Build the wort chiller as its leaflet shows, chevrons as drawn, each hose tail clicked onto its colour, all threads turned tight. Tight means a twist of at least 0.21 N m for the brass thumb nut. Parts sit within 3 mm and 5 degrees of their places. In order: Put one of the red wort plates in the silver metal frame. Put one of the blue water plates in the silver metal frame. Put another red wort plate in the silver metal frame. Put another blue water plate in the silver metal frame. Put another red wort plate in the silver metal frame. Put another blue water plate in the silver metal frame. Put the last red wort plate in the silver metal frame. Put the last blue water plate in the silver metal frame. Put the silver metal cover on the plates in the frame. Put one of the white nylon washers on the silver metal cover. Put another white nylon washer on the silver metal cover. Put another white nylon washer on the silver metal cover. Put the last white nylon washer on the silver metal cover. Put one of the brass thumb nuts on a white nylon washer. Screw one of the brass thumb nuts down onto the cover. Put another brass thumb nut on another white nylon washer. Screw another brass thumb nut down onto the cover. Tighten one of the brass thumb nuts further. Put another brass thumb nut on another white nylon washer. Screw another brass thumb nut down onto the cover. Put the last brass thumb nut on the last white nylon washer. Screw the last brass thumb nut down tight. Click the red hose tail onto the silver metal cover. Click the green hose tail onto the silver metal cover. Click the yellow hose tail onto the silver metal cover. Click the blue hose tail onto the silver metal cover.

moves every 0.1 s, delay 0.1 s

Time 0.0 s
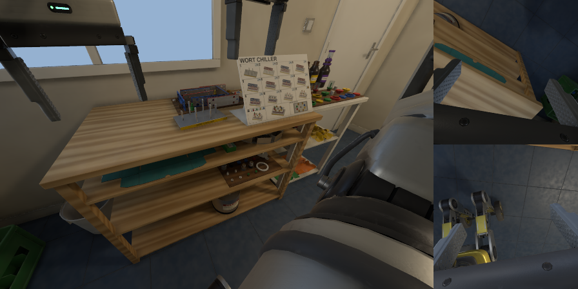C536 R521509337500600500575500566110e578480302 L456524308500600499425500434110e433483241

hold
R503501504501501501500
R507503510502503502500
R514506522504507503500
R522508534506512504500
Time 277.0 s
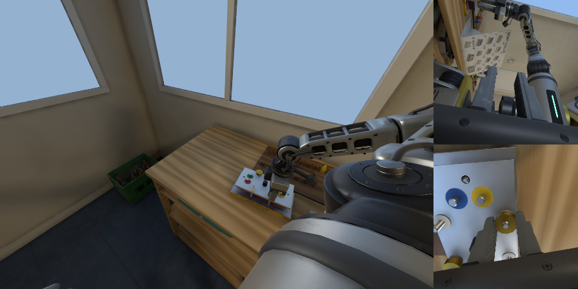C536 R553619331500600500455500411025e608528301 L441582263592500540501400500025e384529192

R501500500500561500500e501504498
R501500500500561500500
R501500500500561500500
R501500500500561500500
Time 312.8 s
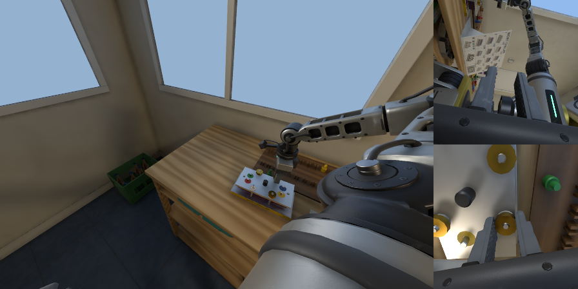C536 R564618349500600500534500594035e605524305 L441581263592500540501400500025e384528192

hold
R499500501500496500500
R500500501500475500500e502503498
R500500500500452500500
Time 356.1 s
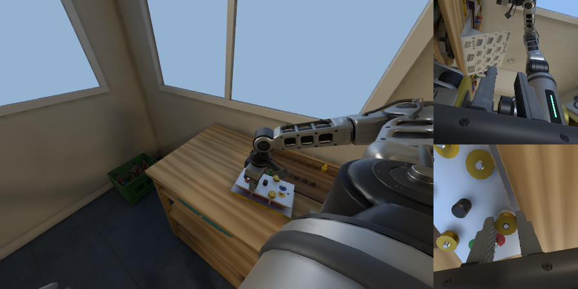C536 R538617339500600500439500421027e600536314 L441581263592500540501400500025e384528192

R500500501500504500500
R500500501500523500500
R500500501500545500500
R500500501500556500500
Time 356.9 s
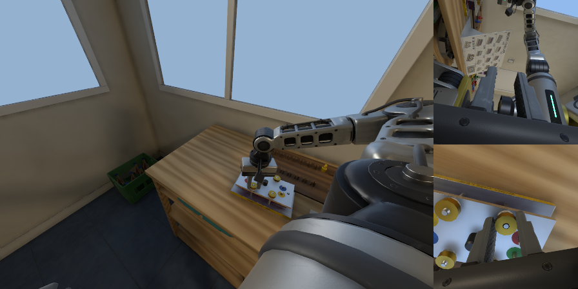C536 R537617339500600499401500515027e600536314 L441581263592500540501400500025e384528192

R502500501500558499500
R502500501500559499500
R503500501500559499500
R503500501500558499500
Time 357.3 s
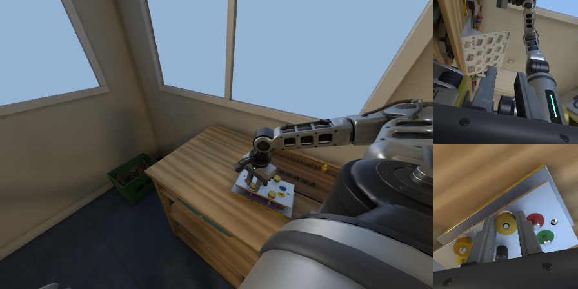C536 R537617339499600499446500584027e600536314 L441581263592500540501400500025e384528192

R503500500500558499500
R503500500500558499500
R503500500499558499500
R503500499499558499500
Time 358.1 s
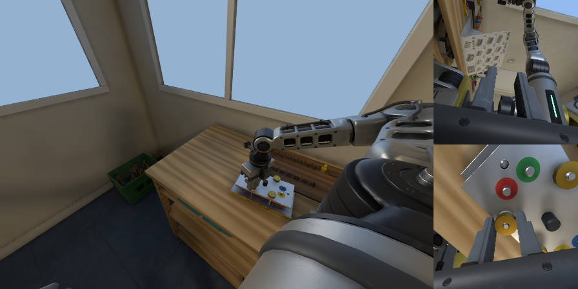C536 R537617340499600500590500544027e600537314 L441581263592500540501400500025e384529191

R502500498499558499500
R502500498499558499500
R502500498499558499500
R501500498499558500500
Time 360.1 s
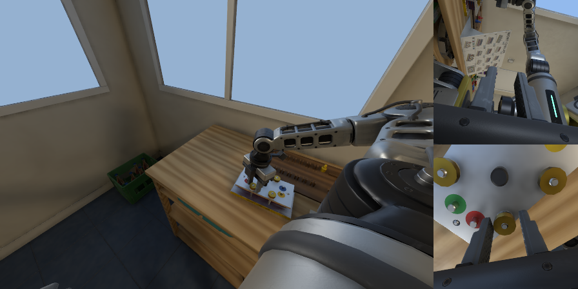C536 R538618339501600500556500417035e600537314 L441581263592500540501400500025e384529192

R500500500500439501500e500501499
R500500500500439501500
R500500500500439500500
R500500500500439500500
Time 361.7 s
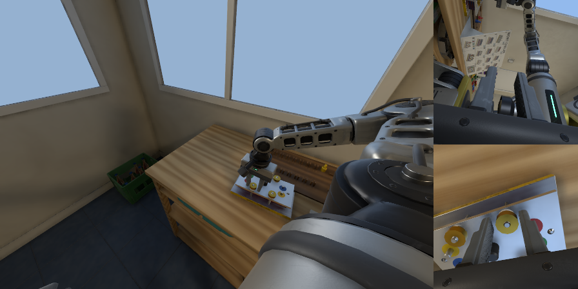C536 R538617339501600500413501549035e600536314 L441581263592500540501400500025e384529191

R500500500499439501500
R500501500500439501500
R500500500500439501500
R500500500500442500500
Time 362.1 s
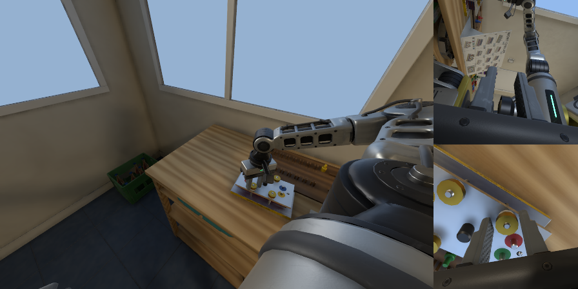C536 R538618340500600500407500462035e600536314 L441581263592500540501400500025e384529191

R500500500500459500500
R500500500500478500465
R500500500500491500500
hold
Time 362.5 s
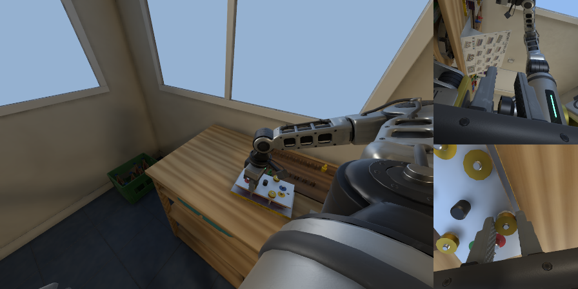C536 R538618339500600499437500422027e600536314 L441581263592500540501400500025e384529191

hold
R500500500500504500500
R500500500500523500500
R501500500500545500500
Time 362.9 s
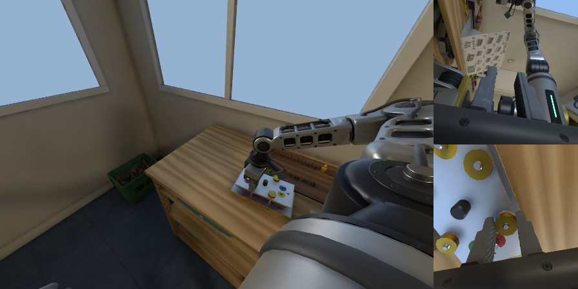C536 R538618339500600499435500424027e599536314 L441581263592500540501400500025e384529191

R501500501500555500500
R501500501500557499500
R501500501500558499500e501503499 Le499500500
R501500501500558499500
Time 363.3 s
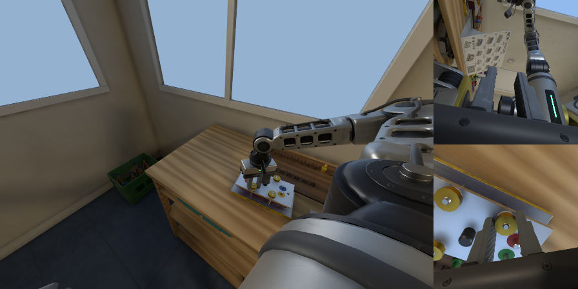C536 R537618339500600499400500494027e600536314 L441581263592500540501400500025e384529191

R502500501500557499500
R502500501500557499500
R502500501500558499500
R503500501500558499500
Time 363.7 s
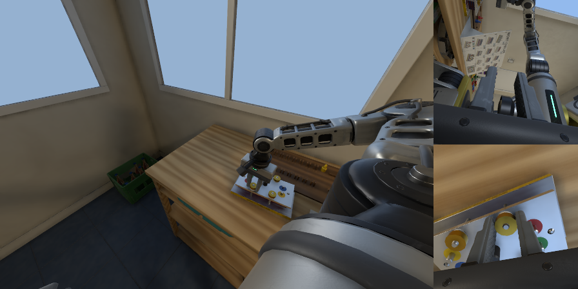C536 R537618339499600499429500571027e600536314 L441581263592500540501400500025e384529191

R503500500500557498500
R503500500500557498500
R503500500499558499500
R503500500499558499500e501503498 Le499500500
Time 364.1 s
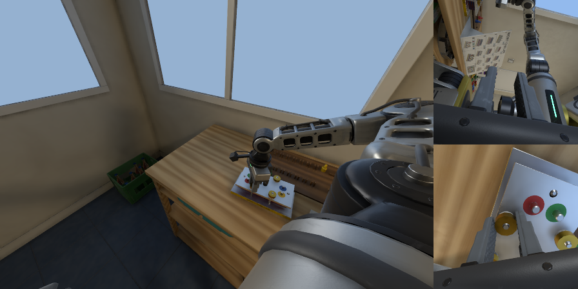C536 R537618340500600500506500600027e600536314 L441581263592500540501400500025e384529191

R503500499499557499500
R503500499500557499500
R503500499499558499500
R503500498499558499500
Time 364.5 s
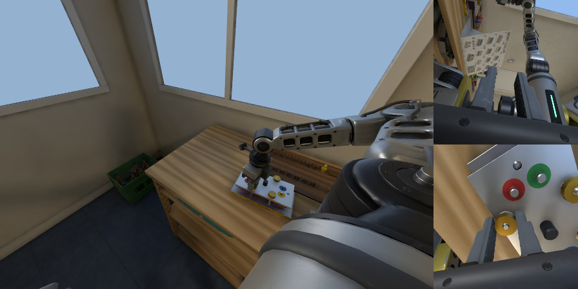C536 R537618340500600500579500562027e600537314 L441581263592500540501400500025e384529191

R503500498499557499500
R502500498500557499500
R502500498500558499500
R502500498499558499500
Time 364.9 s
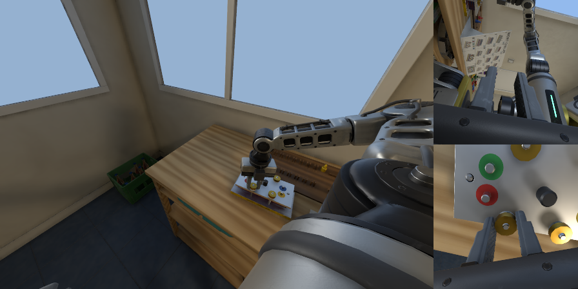C536 R537618340500600500598500482027e600536314 L441581263592500540501400500025e384529191

R501500498499557500500e501503499 Le499500500
R501500498499557500500
R501500498499557500500
R501500498499553499500
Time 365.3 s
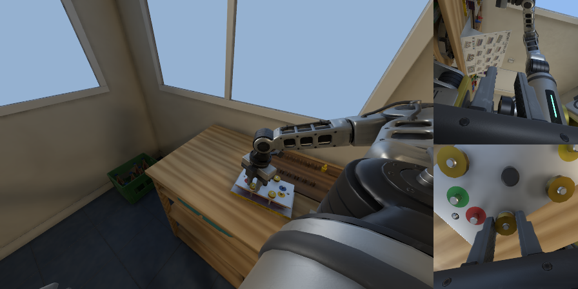C536 R538618340500600500551500414027e600537314 L441581263592500540501400500025e384529191

R501500499500534499500
R500500499500513500500
hold
hold
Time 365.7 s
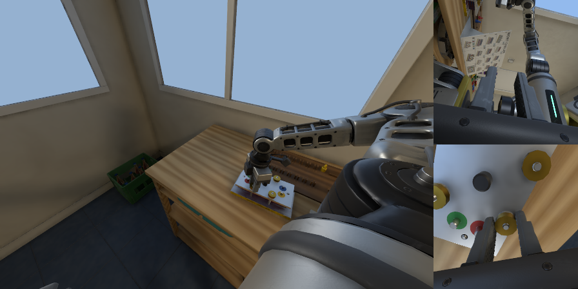C536 R538618340500600500513500401027e600537314 L441581263592500540501400500025e384529191

R500500499500500500510
R500500499500500500508
hold
hold
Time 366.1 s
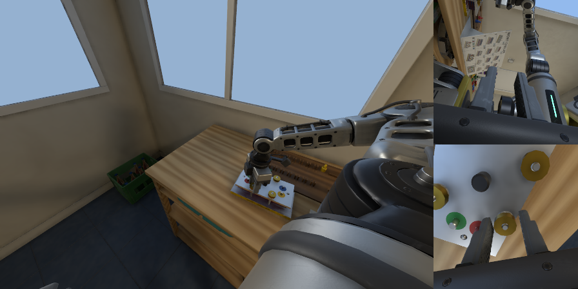C536 R538618339500600500513500401035e600537314 L441581263592500540501400500025e384529191

R500500500500495500500
R500500500500475500500
R500500500499453500500
R500500501499441500500
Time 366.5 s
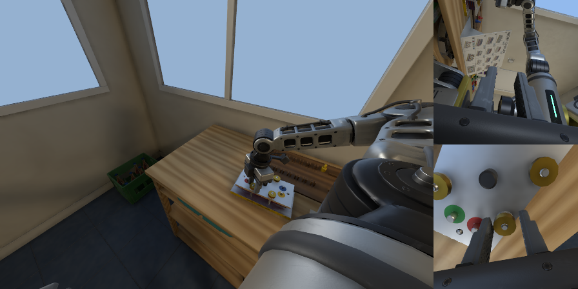C536 R538618339500600500537500407035e600537314 L441581263592500540501400500025e384529191

R500500501500439500500
R500500500500439501500e501503498 Le499500500
R500499500500439500500
R500499501500439500500
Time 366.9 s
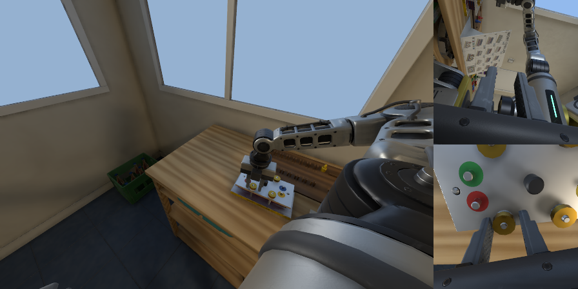C536 R538618339500600499596500471035e600537314 L441581263592500540501400500025e384529191

R500500499500439500500
R500500500500439501500
R500500500499439500500
R500500500499440500500
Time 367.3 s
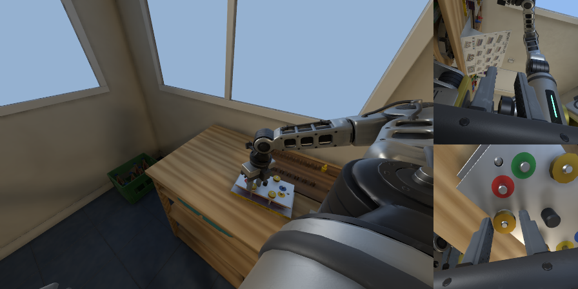C536 R538618339500600500582500557035e600537314 L441581263592500540501400500025e384529191

R500500500500439500500
R500500500500439500500
R500500500500439500500e501502499 Le499500500
R500500501500439501500
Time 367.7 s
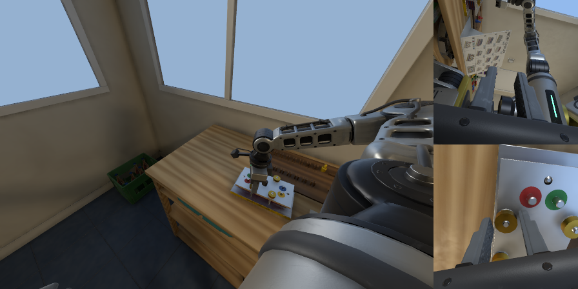C536 R538618339501600499507501600035e599536314 L441581263592500540501400500025e384529191

R500500501500439501500
R501500499500440500500
R500500500500439500500
R500500500500439500500
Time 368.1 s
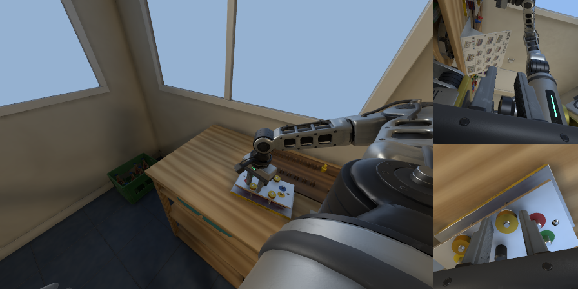C536 R538618339500600499426500567035e600537314 L441581263592500540501400500025e384529191

R500500500500439500500
R500500500500439500500
R499499500500439501500e500501499
R500500500500439501500 Le500497502
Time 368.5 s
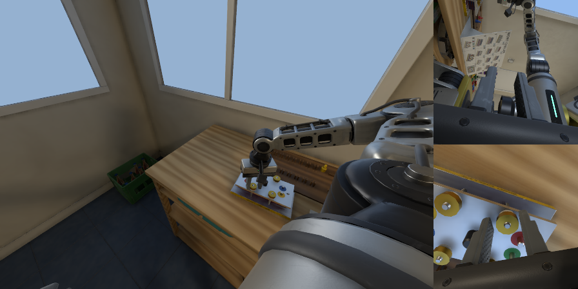C536 R538618339501600500401500484035e599536314 L441581263592500540501400500025e384529191

R500500500500443500500e500501499
R500500500500459500500
R500500500500477500465
R501499500500491500500
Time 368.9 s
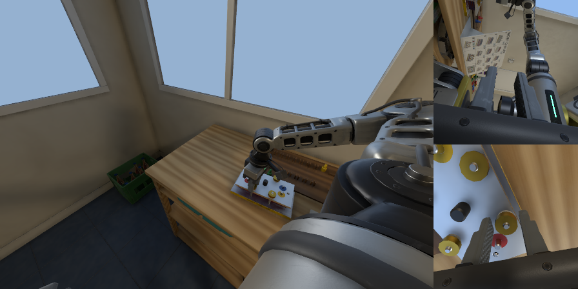C536 R538617340500600500436500424035e600536314 L441581263592500540501400500025e384528192

R500500500
R500500500500500500500
R500500500500504500500
R500500500500524500500
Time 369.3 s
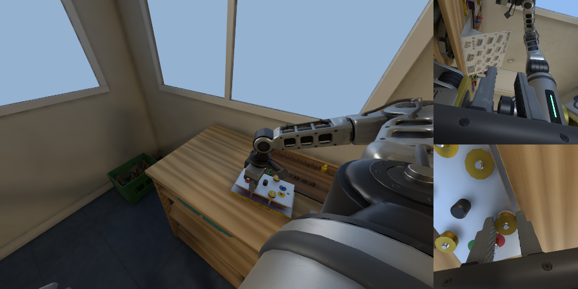C536 R538617339500600500439500421027e600536314 L441581263592500540501400500025e384528192

R501500500500545500500
R501500500500555500500
R501500501500557499500
R501500501500557499500
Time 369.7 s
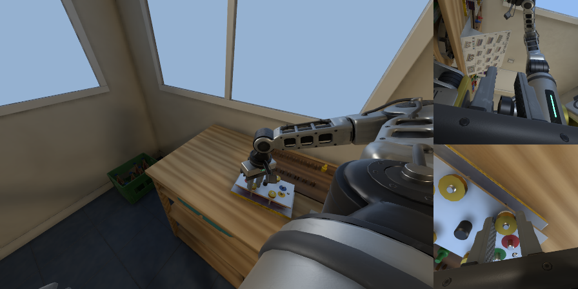C536 R538618339500600500404500474027e600536314 L441581263592500540501400500025e384528192

R501500501500557499500e501503499 Le499500500
R502500501500557499500
R502500501500558499500
R502500501500558499500
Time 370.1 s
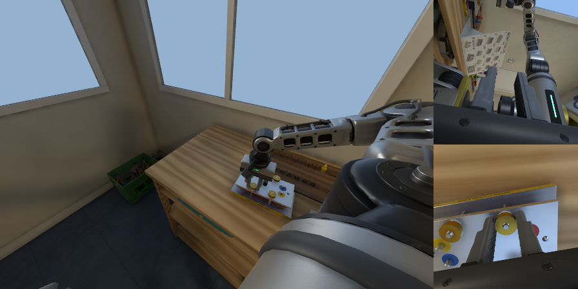C536 R537618339500600499416500554027e600537314 L441581263592500540501400500025e384528192

R503500501500557499500
R503500500500557499500
R503500500500558499500
R503500500500558499500
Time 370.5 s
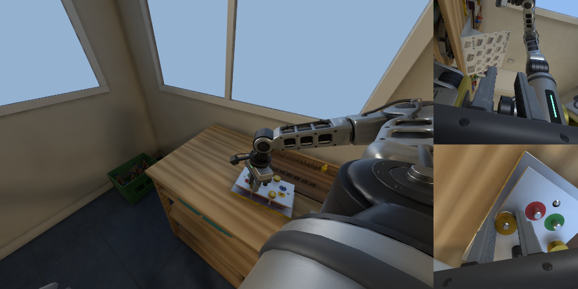C536 R537618339499600500485500599027e600536314 L441581263592500540501400500025e384528192

R503500500499557499500
R503500499499557499500
R503500499499558499500e501503499 Le499500500
R503500499499558499500
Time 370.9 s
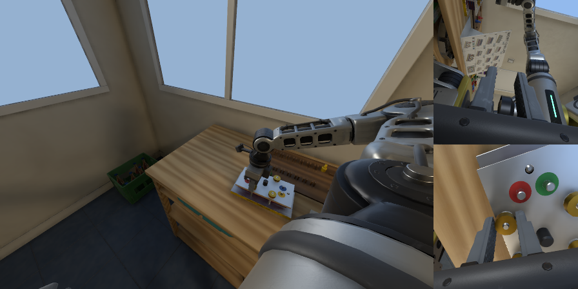C536 R537618340499600500564500577027e600536314 L441581263592500540501400500025e384528191

R503500498499557499500
R503500498499557499500
R502500498499558499500
R502500498499558499500
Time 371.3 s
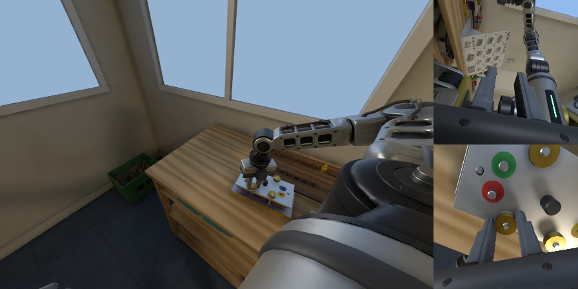C536 R537618340500600500600500503027e600537314 L441581263592500540501400500025e384528191

R502500498499557499500
R501500498499557499500
R501500498499557499500e501503499 Le499500500
R501500498499557500500
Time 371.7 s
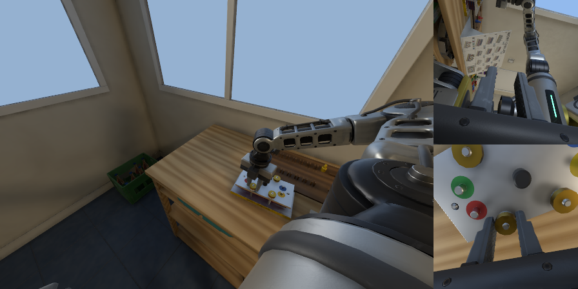C536 R538618340500600500568500427027e600536314 L441581263592500540501400500025e384528192

R501500499500554500500
R501500499500534499500
R500500499499513499500
hold
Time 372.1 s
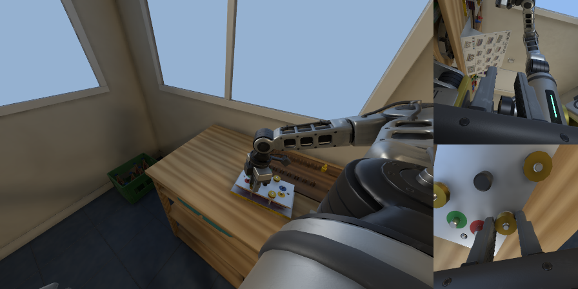C536 R538618340500600500514500401027e600537314 L441581263592500540501400500025e384528192

R500500499500500500500
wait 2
R500500499500499500510
R500500499500499500508
hold
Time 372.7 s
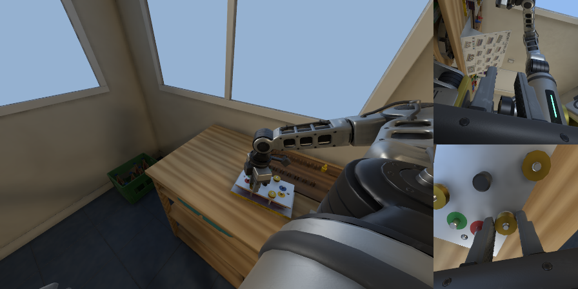C536 R538618339501600500513500401037e600537314 L441581263592500540501400500025e384528192

hold
R500500501500496500500
R500500501500475500500
R500500500499453500500
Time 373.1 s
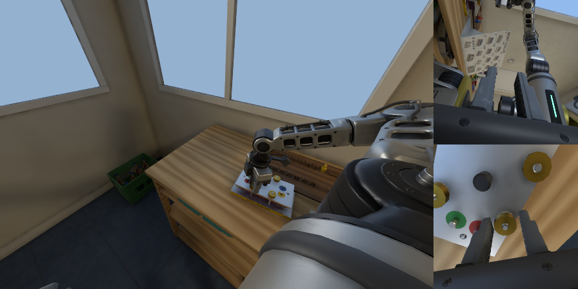C536 R538618340501600500520500402035e600537314 L441581263592500540501400500025e384528192

R500500500499442501500
R500500500500439501500
R500500500500439500500
R500500500500439500500
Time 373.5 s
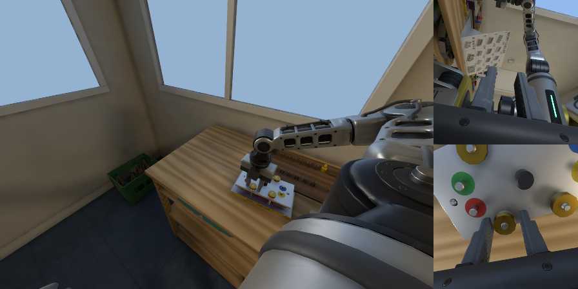C536 R538618339500600500587500450035e600536314 L441581263592500540501400500025e384528192

R500499500500439500500e501503499 Le499500500
R500499500500439500500
R500500500500439500500
R500501500499439500500
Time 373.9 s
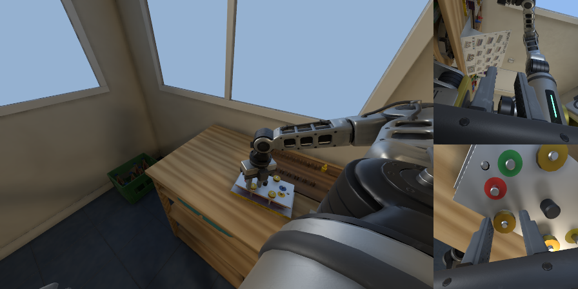C536 R538618340500600500593500537035e600537314 L441581263592500540501400500025e384528192

R500500500499439500500
R500500500500439500500
R500500500500439501500
R500499500500439501500
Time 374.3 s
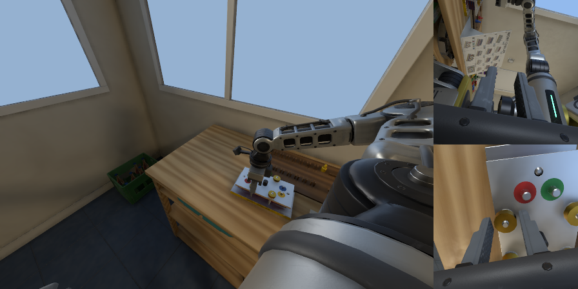C536 R538618339500600500528500596035e599536314 L441581263592500540501400500025e384528192

R501500500500440500500
R500500500500440500500e500503500 Le499500500
R500500500500439500500
R500499501500439500500
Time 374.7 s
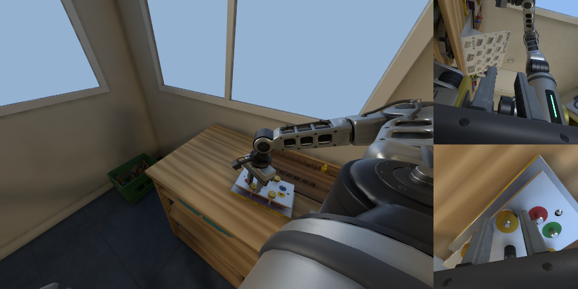C536 R538618339500600499443501582035e600536314 L441581263592500540501400500025e384528192

R500500500500439500500
R500500500500439500500
R500500500500439500500
R500500500500439500500
